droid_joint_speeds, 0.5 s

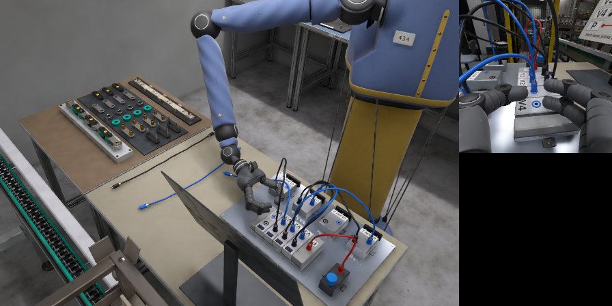R joints 44 77 -97 105 23 27 150, 641 -361 99, 57 79 -21, 81 -59 -2, 22, tips 0 -23 159, 15 21 160, -15 22 160. Torso joints 871. Base. Camera 1529 -247 1087, -73 -23 -65, -31 95 2

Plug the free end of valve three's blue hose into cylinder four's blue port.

[0.42, 0.15, 0.07, -0.01, -1.17, 0.13, -0.21, 0.85, 0.000, 0.000, 0.000, 0.000, 0.000, 0.000, 0.000, 0.000, 0.000, 0.000, 0.000, 0.000, 0.000]
